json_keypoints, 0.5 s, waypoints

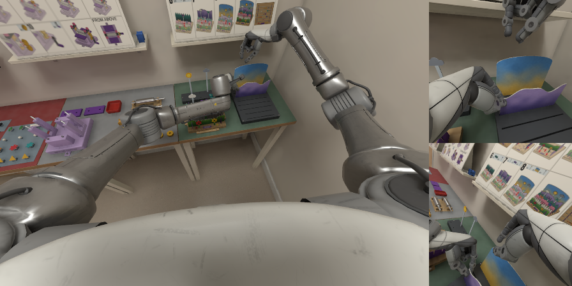R 795 -225 236, 9 30 -95, 76 59 25, 3, tips 16 37 134, 17 65 135, 7 47 80, -11 43 71. L 763 -202 89, 18 -59 -78, -98 -17 -9, 0, tips 18 -47 133, 18 -58 135, 7 -48 73, -11 -43 64. Base. Camera 124 -10 620, 50 -5 -86, -11 -99 0
{"right": {"points": [784.5, -260.7, 350.0, 786.0, -231.8, 232.9, 803.6, -218.2, 238.8], "thumb": [16.3, 36.6, 133.8], "index": [17.0, 64.8, 135.3], "middle": [7.1, 46.6, 79.7], "ring": [-10.8, 43.4, 70.9]}, "left": {"points": [741.4, -130.7, 182.6, 752.8, -203.8, 87.6, 772.5, -200.4, 89.5], "thumb": [18.0, -47.0, 133.3], "index": [17.7, -58.0, 134.8], "middle": [7.1, -47.6, 72.9], "ring": [-10.5, -43.4, 64.4]}, "base": [0.0, 0.0, 0.000]}

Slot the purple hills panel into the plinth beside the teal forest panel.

{"right": {"points": [784.4, -260.7, 350.0, 785.8, -231.9, 232.9, 803.6, -218.1, 238.9], "thumb": [16.5, 36.5, 133.6], "index": [17.2, 65.5, 135.1], "middle": [7.0, 46.6, 79.5], "ring": [-10.9, 44.1, 70.5]}, "left": {"points": [740.7, -128.1, 232.6, 752.1, -201.2, 137.6, 771.7, -197.9, 139.5], "thumb": [23.7, -86.3, 108.6], "index": [26.8, -18.7, 108.5], "middle": [7.1, -48.2, 68.0], "ring": [-10.6, -44.8, 61.4]}}
